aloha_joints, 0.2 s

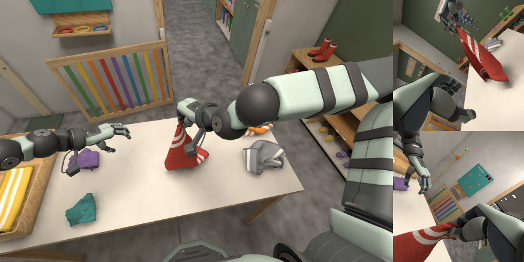R joints 124 36 77 133 57 29 -21, 462 -32 306, 30 16 -94, 83 44 34, 0, tips 14 30 106, 18 44 106, 4 42 107, -11 39 102. L joints 128 60 31 112 2 -16 -93, 499 183 200, 19 -29 -94, -47 81 -35, 53, tips 13 -6 105, 18 -72 106, 4 -72 105, -11 -72 102. Torso joints 747. Base. Head -10 52. Camera 128 -11 693, 60 -11 -79, -17 -99 0
[2.226, 1.045, 0.536, 1.948, 0.032, -0.287, -1.615, 0.66, 0.013, -0.006, 0.105, 0.018, -0.072, 0.106, 0.004, -0.072, 0.105, -0.011, -0.072, 0.102, 2.159, 0.622, 1.350, 2.329, 0.998, 0.513, -0.364, 0.00, 0.014, 0.030, 0.106, 0.018, 0.044, 0.106, 0.004, 0.042, 0.107, -0.011, 0.039, 0.102, 0.747, 0.000, 0.000, 0.000, -0.173, 0.908]

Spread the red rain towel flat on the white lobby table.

[2.226, 1.045, 0.536, 1.948, 0.032, -0.287, -1.615, 0.66, 0.013, -0.006, 0.105, 0.017, -0.072, 0.106, 0.004, -0.072, 0.105, -0.010, -0.072, 0.102, 2.203, 0.587, 1.383, 2.303, 1.002, 0.443, -0.354, 0.00, 0.017, 0.065, 0.088, 0.015, 0.024, 0.096, 0.004, 0.029, 0.099, -0.011, 0.039, 0.102, 0.747, 0.000, 0.000, 0.000, -0.172, 0.909]
